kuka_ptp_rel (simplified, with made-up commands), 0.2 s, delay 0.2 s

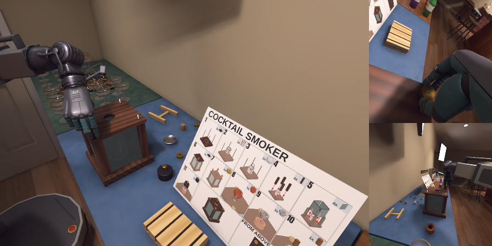R joints 58 97 94 -33 -80 65, 307 -588 1078, 1 -1 -100, -52 -85 0, 20, tips 14 29 122, 23 65 123, 6 64 122, -8 29 69, -16 30 59. Torso joints 706. Base. Camera 71 -1134 1457, 64 52 -56, 61 -79 -2

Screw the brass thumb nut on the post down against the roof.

PTP_REL {A1 0.29, A2 -0.39, A3 40.7, A4 1.34, A5 -12.20, A6 17.26}
GRIP(5.4)
